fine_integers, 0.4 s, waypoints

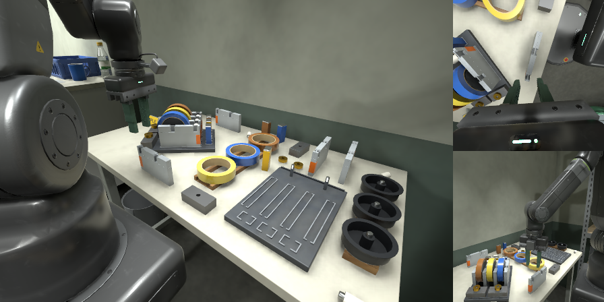R 329 166 140, 0 1 -100, -98 -21 0, 36. Base. Camera 21 -290 331, 75 47 -46, 54 -84 1
32916,16634,13961,-24377,19758,74,3559,0,0,0

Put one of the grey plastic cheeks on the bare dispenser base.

32382,12399,9658,-20938,23392,-23,3559,-2,-3,0
